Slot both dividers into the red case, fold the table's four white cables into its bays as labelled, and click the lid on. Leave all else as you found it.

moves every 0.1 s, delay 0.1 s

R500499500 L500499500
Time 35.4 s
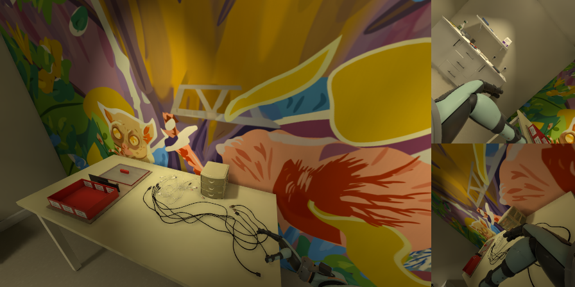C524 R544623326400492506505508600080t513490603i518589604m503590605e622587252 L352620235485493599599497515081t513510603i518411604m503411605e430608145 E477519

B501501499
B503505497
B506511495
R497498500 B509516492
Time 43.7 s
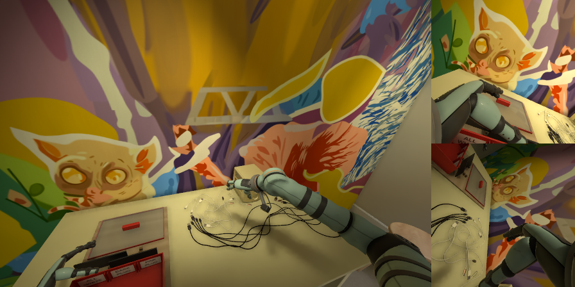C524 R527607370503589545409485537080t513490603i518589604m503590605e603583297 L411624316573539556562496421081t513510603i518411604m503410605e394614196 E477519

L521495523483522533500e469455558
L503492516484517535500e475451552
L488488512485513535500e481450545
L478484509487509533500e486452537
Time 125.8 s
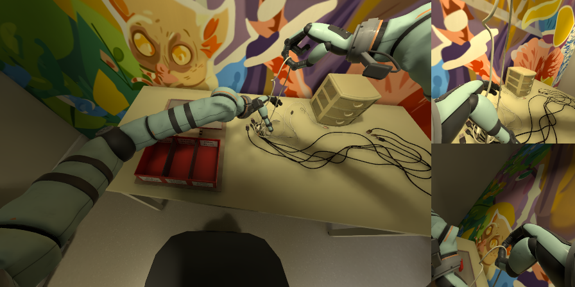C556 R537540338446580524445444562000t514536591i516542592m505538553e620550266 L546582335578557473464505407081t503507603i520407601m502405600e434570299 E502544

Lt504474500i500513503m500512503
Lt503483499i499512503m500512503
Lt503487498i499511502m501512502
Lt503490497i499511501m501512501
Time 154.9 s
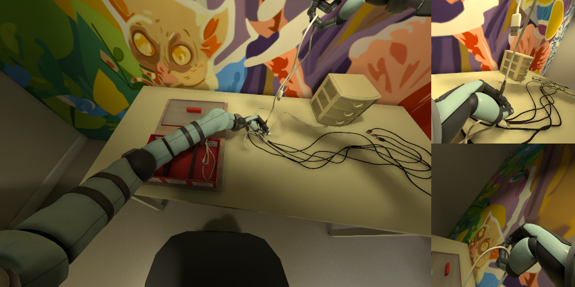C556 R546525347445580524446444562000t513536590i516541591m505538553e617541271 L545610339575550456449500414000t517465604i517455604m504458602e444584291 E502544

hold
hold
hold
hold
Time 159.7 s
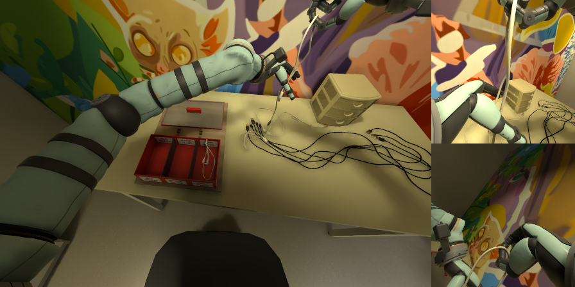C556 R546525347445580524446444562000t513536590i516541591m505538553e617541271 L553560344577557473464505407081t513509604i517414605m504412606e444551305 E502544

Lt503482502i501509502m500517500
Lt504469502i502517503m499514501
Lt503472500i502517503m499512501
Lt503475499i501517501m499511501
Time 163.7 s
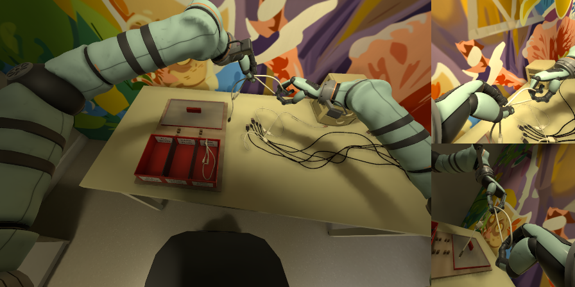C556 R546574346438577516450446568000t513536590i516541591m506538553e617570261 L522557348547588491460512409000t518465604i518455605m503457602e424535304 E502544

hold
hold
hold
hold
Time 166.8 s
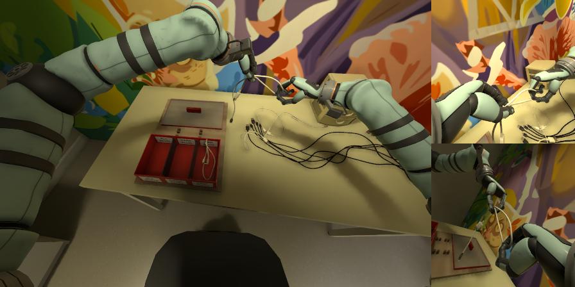C556 R546574347438577516450446568000t513536590i516541591m506538553e617570261 L522557348548588491460512409000t518465604i518455605m503457602e423535304 E502544

hold
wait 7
Rt494493507i501494501
Rt491484509i501510506
Rt491483509i501513507
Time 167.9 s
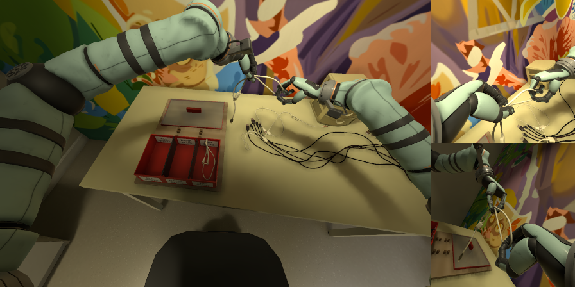C556 R546574347438577516450446568000t513535591i517540592m505538553e617570261 L522557348548587491460512409000t518465604i518456605m503457602e423535304 E502544

Rt493485506i499514506
Rt496490503i499514504
R499498499t498494502i500511503
Rt499496502i500509503
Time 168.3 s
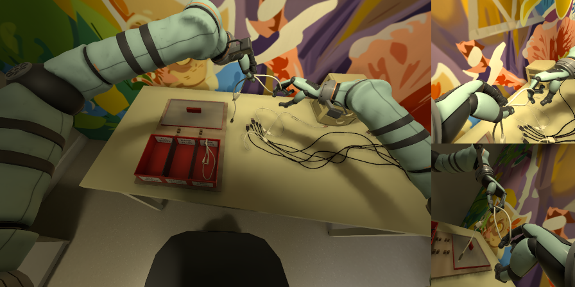C556 R546574347438577516450446568016t503517601i517555600m505538553e617570261 L522557348548587491460512409000t518465604i518456604m503457602e423535304 E502544

Rt499497501
Rt499497501i500504502
Ri500504502
Ri500504502
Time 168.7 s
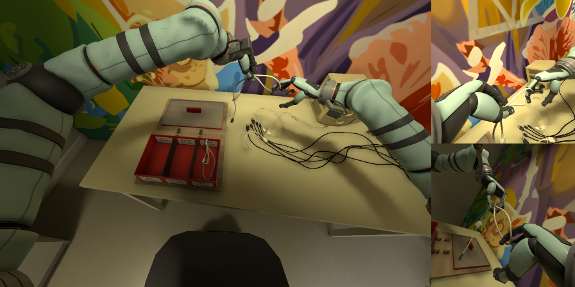C556 R546574347438577516450446568026t501513602i518564603m505538553e617570261 L522557348548587491460512409000t518465604i518456604m503457602e423535304 E502544

Ri500504501
hold
hold
R507499498t507492500i496508496m500499510 L491498494501504500500
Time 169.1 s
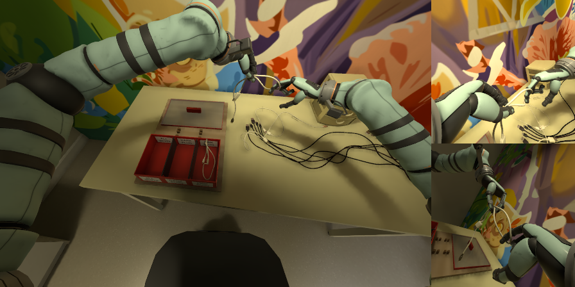C556 R546574347438577516450446568029t501511603i518569605m505538553e617570261 L522557348548587491460512409000t518465604i518456604m503457602e423535304 E502544

R514500498501500498500t510493496i495502488 L482498489502508501500
R515504500501500494500t510499489i496497487 L475499485502510502500
R514509502502501491500t506504488i497495494 L470498483502512502500
R515515505503501486500t503508491i496502505 L463496481503515502500
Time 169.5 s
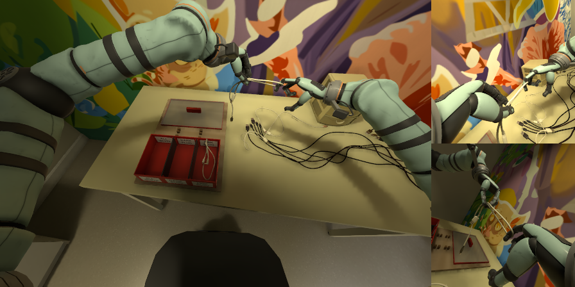C556 R550575346441579516447447567036t510507599i516575595m506536562e618570260 L516557344545589489451514414000t518464604i519447607m503457603e416536303 E502544

R516521508503502482500t502509496 L457495479504517503500i498516496
R509524509504502479500t502510499 L455495477504518503500i498516496
R501527510505501476500t501511500 L458498476503518502500i499508497
R499528511506501474500t501508500 L459498477503519503500
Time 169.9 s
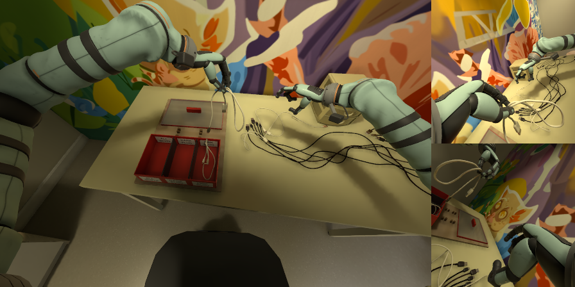C556 R557586351468592523434461564026t514518591i512577600m505537563e618567263 L497557334537591483430516431000t518466604i518452606m503457602e398539294 E502544

R499529511506501473500 L459498477503519503500
R498530510506501474500 L460498477503518503500
R498530510506501476500 L461499477502518503500
R499530508505501479500t499496500i500498500 L465499479502517503500
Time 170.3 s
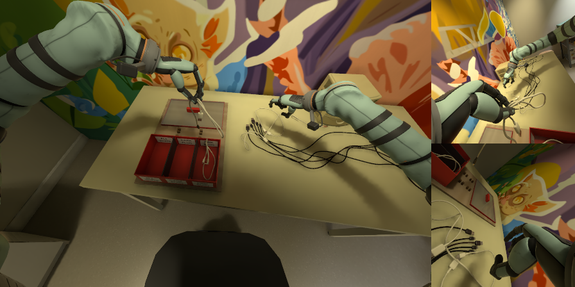C556 R558601356505595531423484562020t515524591i512577600m505537563e613568269 L480557324528594480413516453000t518466604i518453605m503458602e386540285 E502544

R498529506504501483500t499496499i501488500m500500498 L470498482502514503500
R499526504503500487500t499494500i500495494m499500500 L475498485502512502500
R499522502502500491500t500501500i500493491 L480498487501510502500
R499519501t501505500i501495492m500500501 L489499492
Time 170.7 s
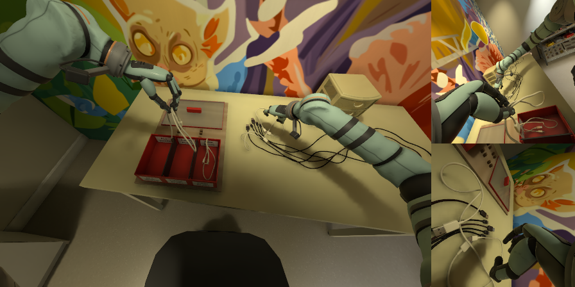C556 R558613359527589536422499562020t514520590i513569597m505537562e609573271 L467557317521595479405515472000t518467604i518454605m503458602e380540278 E502544

R500514500501500499500i501492496
R500507499i501491499 L500498499500501500500
Rt500497500i501489500 L500498499
R500499498i501495500
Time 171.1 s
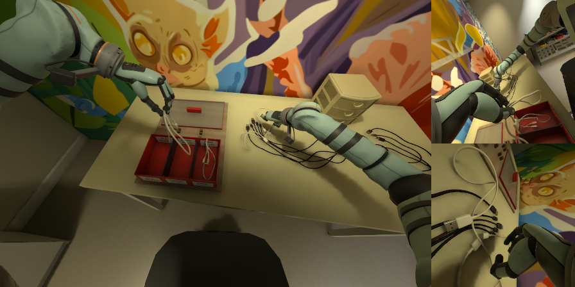C556 R558619360529588537422500562011t515525590i514561591m505537563e607576271 L465557316519596478404514475000t518467604i518454605m503458602e380540278 E502544

Rt500498500i501495500
Rt500501500
Rt500503500i500499500
Rt500507498i501493497m500500498
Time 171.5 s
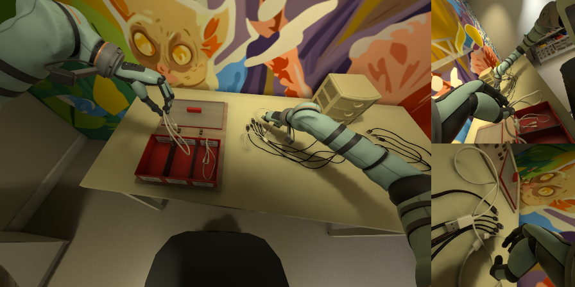C556 R558619360529588537422500562010t514523590i515554592m505537563e608576271 L465557316519596478404514475000t518467604i518454605m503458602e380540278 E502544

Rt500501500i500499500m500500499
Rt500502499i500497499
R501498499t500499501i499503501m500500501
hold
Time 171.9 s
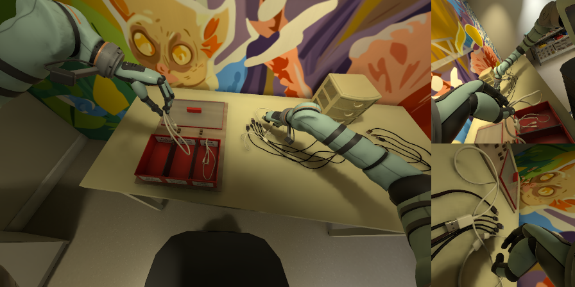C556 R558619360529588537422500562005t514527590i515551591m505537561e608576271 L465557316520596478404514475000t518467604i518454605m503458602e380540278 E502544

Rt500499501
hold
hold
L499503489503507504500
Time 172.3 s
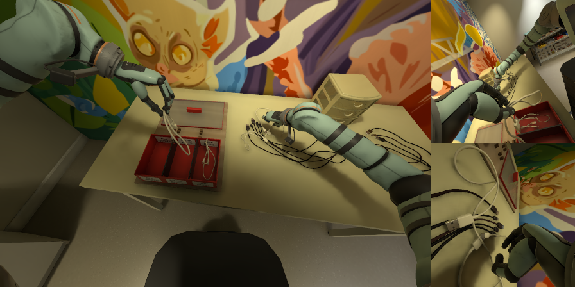C556 R559619360529588537422500562006t514526591i515553591m505537562e608576271 L465557316520596478404514475000t518467604i518454605m503458602e380540278 E502544

L498509478506514508500
L497513472508518509500
L497516469508521509500
L497523470509522506500
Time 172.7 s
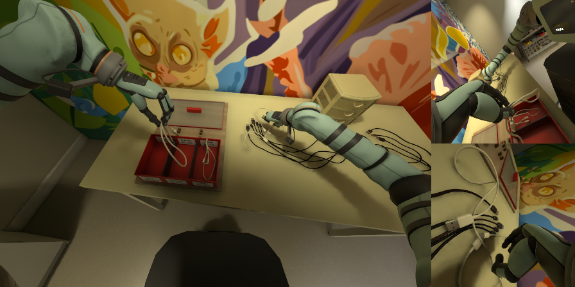C556 R559619360529588537422500562006t514526591i515553591m505537562e608576271 L464561309507598484400506493000t519467604i518454605m503458602e380540277 E502544

L497529474509521502500
L498532484508517499500
L499533497506512498500
L500526515504507499500
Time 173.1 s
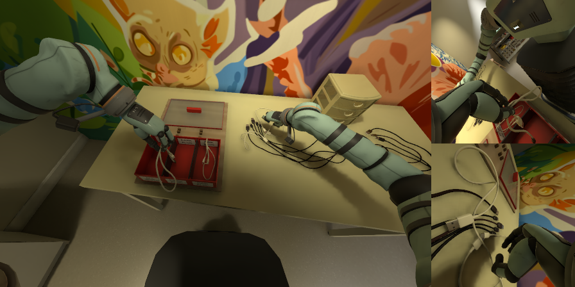C556 R559619360529588537422500562006t514526591i515553591m505537562e608576271 L463575299500600498403501525000t519467604i518454605m503458602e378549275 E502544

L502517530502503500500
L504513537
L504512538502500500500
L503513533505499499500
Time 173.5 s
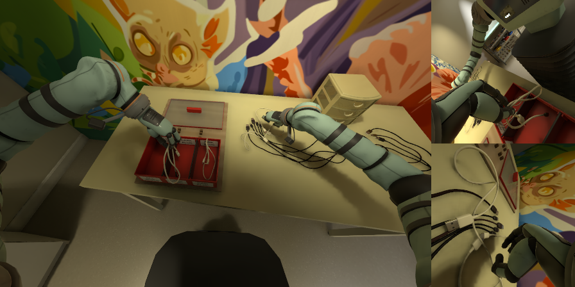C556 R559619360529588537422500562006t514526591i515553591m505537562e608576271 L463583310501600499405501530000t519467604i518454605m503458602e383554280 E502544

R500498499 L502515526507498499500
L501519511508497498500
L500523496509495497500
L498522486509493498500
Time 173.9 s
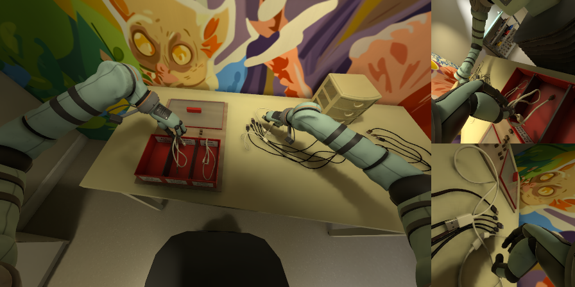C557 R559619360529588537422500562006t514526591i515553591m505537562e608576271 L464591321502600508404500528000t519467604i518454605m503458602e387560282 E502544

L498520483508493498500
L501519494507493498500
L502520508506492499500
L503523515506493499500
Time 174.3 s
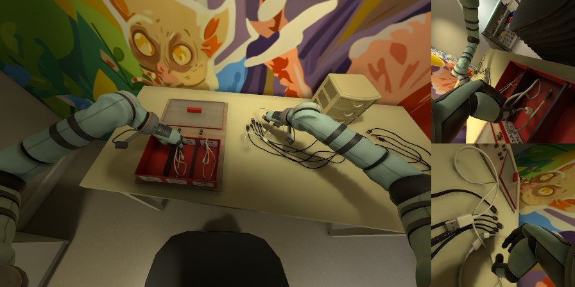C556 R559619360529588537422500562006t514526591i515553591m505537562e608576271 L464602319504598521401500517000t519467604i518455604m503458602e383569273 E502544

L502525514505495500500
L501527508503496500500
L500527502
L499520498501500499500
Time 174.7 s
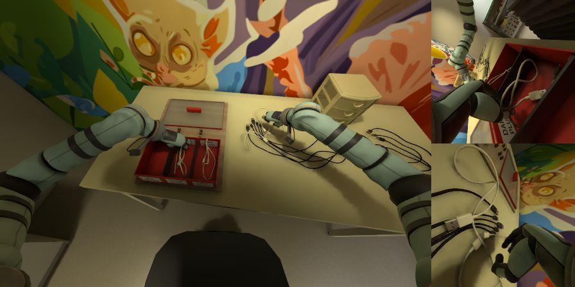C556 R559619360529588537422500562006t514526591i515553591m505537562e608576271 L465613323503596526400500510000t519467604i518455604m503458602e385575271 E502544

L498509497501500498500
L496494496500501496500
L495482494500502493500e493498492
L495479494499502492500e493497492
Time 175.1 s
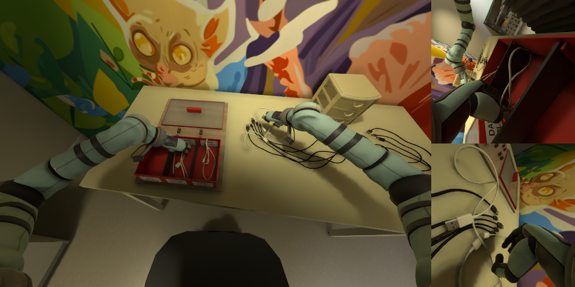C556 R559619360529588537422500562006t514526591i515553591m505537562e608576271 L464617323506596527401504510000t519467604i518455604m503458602e384578268 E502544

L495481494499502493500e494496494
L497488496
L499495498500501499500
hold
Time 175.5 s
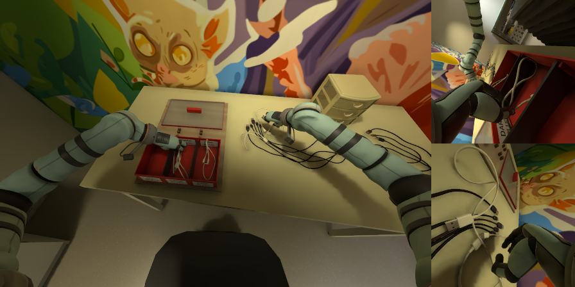C556 R559619360529588537422500562006t514526591i515553591m505537562e608576271 L463610321516595526402513513000t519467604i518455604m503458602e381577265 E502544

hold
hold
L500499499
Lt499509500i500492501m500490503
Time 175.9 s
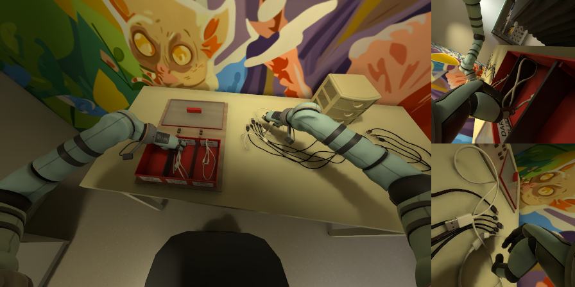C556 R559619360529588537422500562006t514526591i515553591m505537562e608576271 L463610321516595526402513513000t519467604i518455604m503458602e381577265 E502544

Lt498513500i499493500m500490501
Li499491501m501489502
Li500489501m501485504
Li500488501m500484504
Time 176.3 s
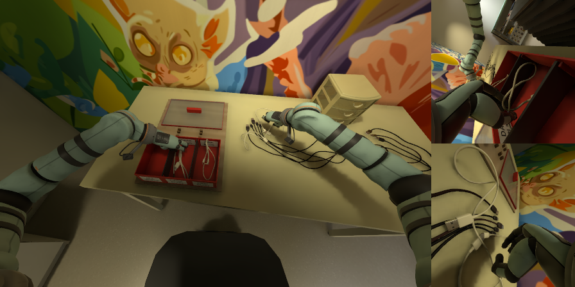C556 R559619360529588537422500562006t514526591i515553591m505537562e608576271 L463610321516595526402513513019t517478604i517447605m504447604e381577265 E502544

Li500488500m500485502
Li500488500m500487500
Li501490499m500487499
Li501494500m500487499
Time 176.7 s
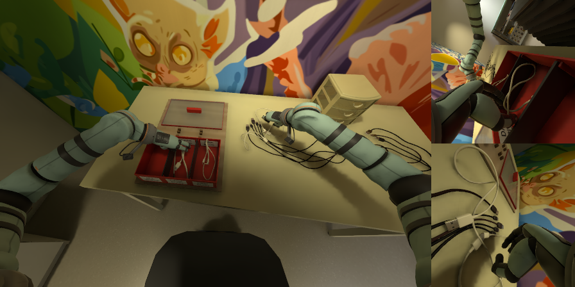C556 R559619360529588537422500562006t514526591i515553591m505537562e608576271 L463610321516595526402513513037t517479604i517431606m504428608e381577265 E502544

Lm500488498
Li500499500
hold
hold
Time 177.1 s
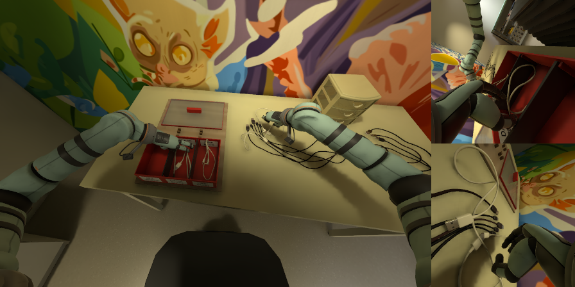C556 R559619360529588537422500562006t514526591i515553591m505537562e608576271 L463610321516595526402513513046t517480604i518427606m504415606e381577265 E502544

hold
hold
L500490499
L500482499
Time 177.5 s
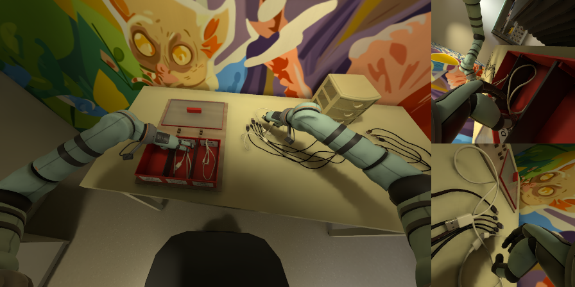C556 R559619360529588537422500562006t514526591i515553591m505537562e608576271 L463610321516595526402513513046t517480604i518427605m504414605e381577265 E502544

L500475499
L500471499
L500474499
L500479499
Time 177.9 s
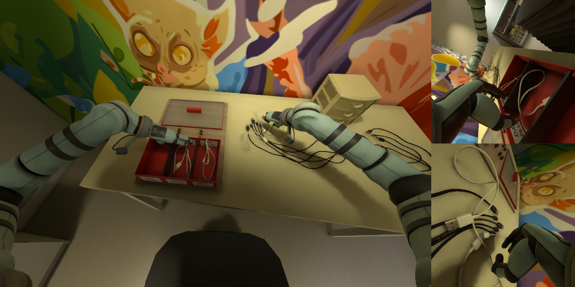C556 R559619360529588537422500562006t514526591i515553591m505537562e608576271 L463599321516595526402513513047t517480604i518427605m504414605e379570267 E502544

L500488499
L500495499
hold
hold
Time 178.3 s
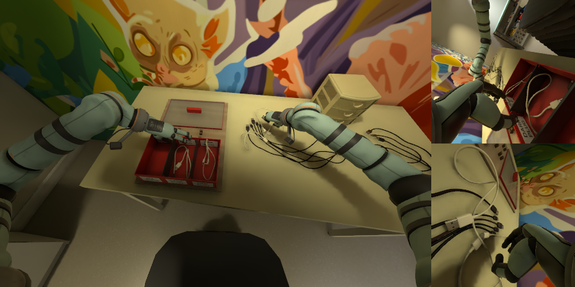C556 R559619360529588537422500562006t514526591i515553591m505537562e608576271 L463595321516595526402513513047t517480604i518427605m504414605e379568268 E502544

R499506498
R499514497
R499516497
R499514497
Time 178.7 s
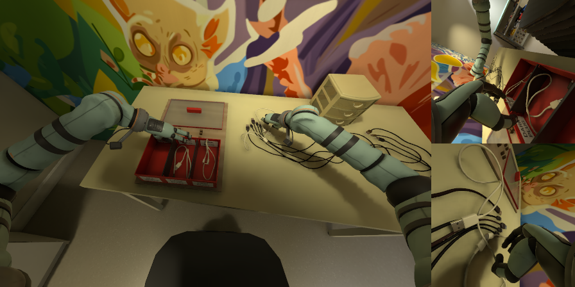C556 R558622359529588537422500562006t514526591i515553591m505537562e607578270 L463595321516595526402513513047t517480604i518427605m504414605e379568268 E502544

R500511498
R500507499
hold
R500502499i500500501
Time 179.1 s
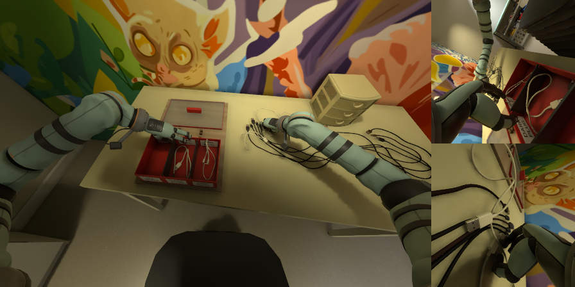C556 R558628359529588537422500562006t514526590i515553591m505537562e606580270 L463595321516595526402513513047t517480604i518427605m504414605e379568268 E502544

hold
L501499500
Rt501502500i500498501
Rt501504500i500496501
hold
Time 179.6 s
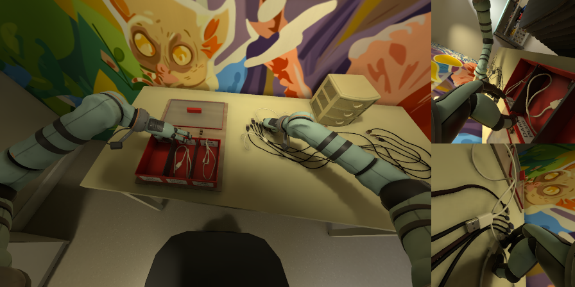C556 R558628359529588537422499562006t514526590i515553591m505537562e606580270 L463595321516595526402513513047t517480604i518427605m504414605e379568269 E502544

Ri501496501
Rt500502501i500496501
Ri500496501
Rt500503500i500496500
